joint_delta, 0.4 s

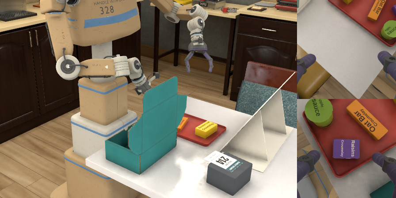R joints 21 16 -49 95 -48 -51 135, 347 -26 98, 28 44 -85, 84 -54 0, 77, tips 0 -47 146, 0 46 147. L joints 13 50 -16 110 -68 -22 149, 390 277 191, 39 -44 -81, -75 -67 0, 93, tips 0 55 146, 0 -54 147. Torso joints 627. Base. Camera 1182 -1262 816, -53 74 -42, 81 59 2

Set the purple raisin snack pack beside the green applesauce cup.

R496503491495527504480501t500500500i500500500 L500500500499500501499499t500499500i500500500 B500500500
